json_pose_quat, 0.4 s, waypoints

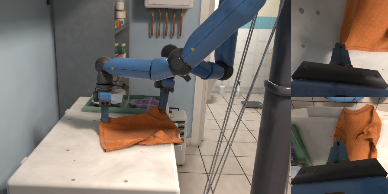R 355 -50 107, 10 0 -99, -21 98 -2, 4. L 595 0 58, 0 0 -100, -20 98 0, 4. Base. Camera 394 1151 502, 3 -96 -29, -100 -4 2
{"right": {"position": [0.355, -0.050, 0.107], "rotation": [0.050, -0.105, 0.993, -0.005], "gripper": 0.004}, "left": {"position": [0.595, 0.000, 0.058], "rotation": [0.002, -0.098, 0.995, -0.001], "gripper": 0.004}, "base": [0.000, 0.000, 0.000]}

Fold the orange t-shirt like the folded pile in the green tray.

{"right": {"position": [0.353, -0.037, 0.099], "rotation": [0.054, -0.074, 0.996, -0.024], "gripper": 0.006}, "left": {"position": [0.595, 0.008, 0.056], "rotation": [0.012, -0.090, 0.993, -0.078], "gripper": 0.000}}
